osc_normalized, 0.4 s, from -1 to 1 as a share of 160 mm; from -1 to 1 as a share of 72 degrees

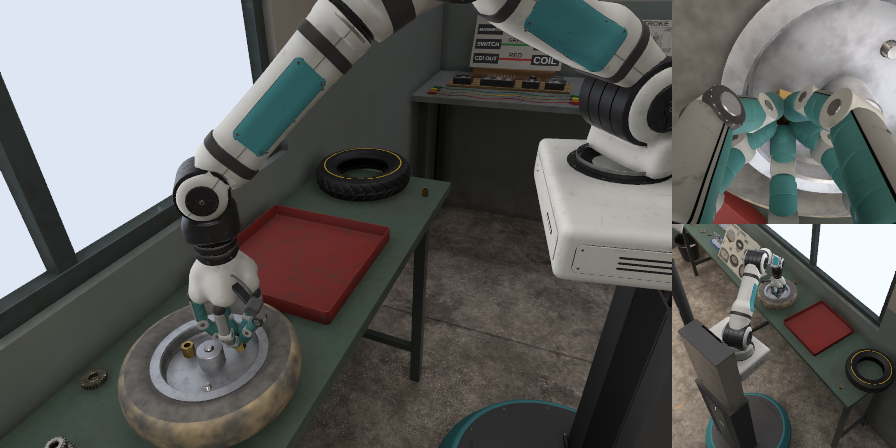R 610 287 102, 0 0 -100, 100 -4 0, 9, tips 0 -13 147, 11 -4 147, 7 9 147, -8 10 147, -12 -5 147. Base. Camera 289 758 611, 26 -82 -51, -96 -26 -6

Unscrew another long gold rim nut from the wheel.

[-0.002, 0.001, 0.002, 0.003, -0.002, 0.631, 0.91, 0.000, 0.000, 0.000, 0.000, 0.000, 0.000, -0.008, 0.006, -0.005, 0.006, 0.001, -0.002, 0.000, 0.000, 0.000, 0.000, 0.000, 0.000]
